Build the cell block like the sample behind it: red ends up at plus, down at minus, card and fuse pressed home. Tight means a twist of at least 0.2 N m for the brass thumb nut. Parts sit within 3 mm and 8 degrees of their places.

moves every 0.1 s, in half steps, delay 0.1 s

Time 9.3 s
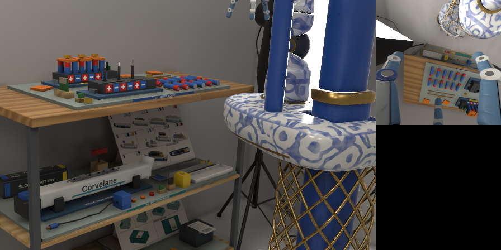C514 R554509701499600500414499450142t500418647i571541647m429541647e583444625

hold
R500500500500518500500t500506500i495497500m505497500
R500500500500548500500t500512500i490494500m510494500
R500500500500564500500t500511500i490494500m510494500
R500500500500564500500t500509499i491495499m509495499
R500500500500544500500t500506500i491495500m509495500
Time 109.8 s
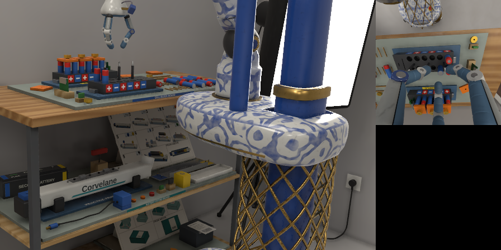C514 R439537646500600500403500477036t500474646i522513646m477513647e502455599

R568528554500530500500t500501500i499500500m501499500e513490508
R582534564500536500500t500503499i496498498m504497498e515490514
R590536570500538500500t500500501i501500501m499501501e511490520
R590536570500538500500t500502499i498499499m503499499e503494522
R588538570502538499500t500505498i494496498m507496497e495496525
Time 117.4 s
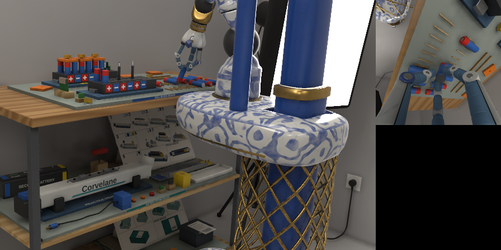C514 R499560708478595521431469565017t500487645i517508646m484508646e512449631

hold
hold
hold
R488480489499496498500e503496478
R472458473500488494500e513490456
R450452449501478489500e512492435
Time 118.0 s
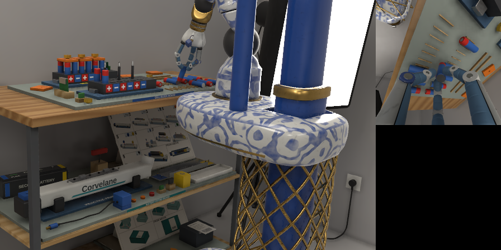C514 R499559708478595521431469565017t500487645i517508646m484508646e513449630

R431458430498470488500e497500425
R421460420498464486500
R419458419497462484500
R419458419497462484500
R419458419496462487500
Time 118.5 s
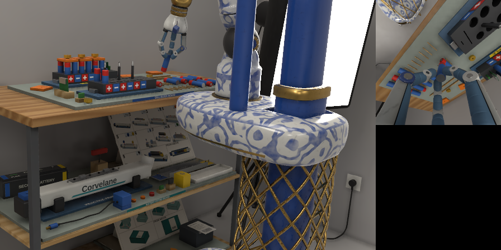C514 R481546689485598515412479543017t500487645i517508646m484507646e512449610

R419458419496462489500
R419458419494462489500
R417458420494462487500e490510476
R417460420492462488500e486510483
R416460418491460490500e483510493
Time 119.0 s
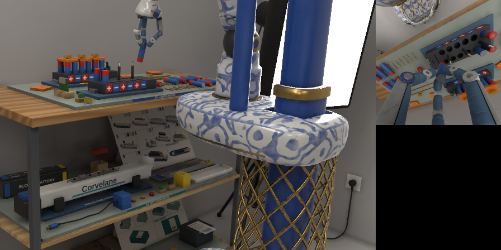C514 R462536670492599509402490514017t500487645i517508646m484508646e510452598

R420468421491462492500e478510497
R428502429491466492500e467516496
R438538440492470494500e458522495
R460552462495482497500
R484548484497492499500
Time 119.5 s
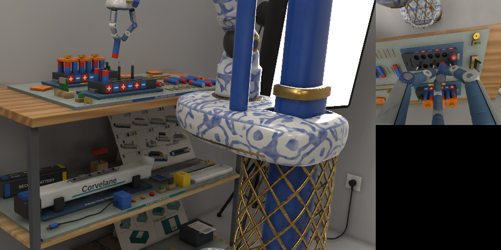C514 R440533648500600502402500479017t500487645i517508646m484508646e502457595

R499528496498498501500
R500510500
hold
hold
hold
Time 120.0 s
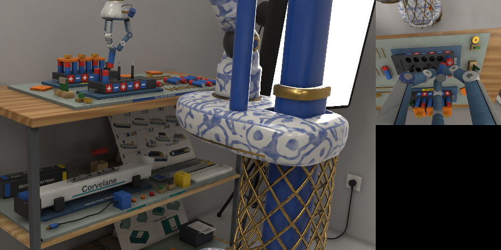C514 R439539646501600500403501476017t500487645i517508646m484508646e499458595

hold
hold
R498504501504500486500
R498512501506500473500
R496536499506500475500
R498552501504500486500
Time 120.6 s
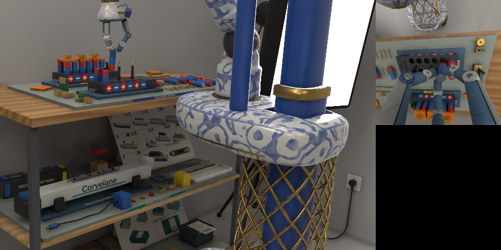C514 R439540646510599503403510477017t500487645i517508646m484508646e494462594

R503546501
R503534501e485516492
R500530500500500500500e487514492
R499530498
R500532500
